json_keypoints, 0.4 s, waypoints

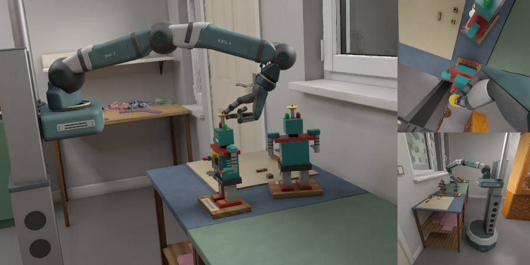R 499 -255 296, -83 48 -27, 25 -11 -96, 0, tips 15 36 125, 16 52 126, 6 44 65. Base. Camera -36 -1516 557, 32 92 -22, 94 -34 -8
{"arm": {"points": [599.3, -312.5, 328.7, 496.8, -253.6, 305.9, 501.7, -255.8, 286.6], "thumb": [15.2, 36.3, 125.0], "index": [16.5, 52.2, 125.7], "middle": [6.0, 44.2, 65.0]}, "base": [0.0, 0.0, 0.000]}

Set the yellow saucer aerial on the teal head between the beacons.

{"arm": {"points": [599.2, -312.6, 326.7, 496.7, -253.5, 304.0, 501.8, -255.8, 284.4], "thumb": [16.0, 44.2, 122.2], "index": [16.6, 50.2, 124.4], "middle": [6.0, 44.2, 64.9]}}
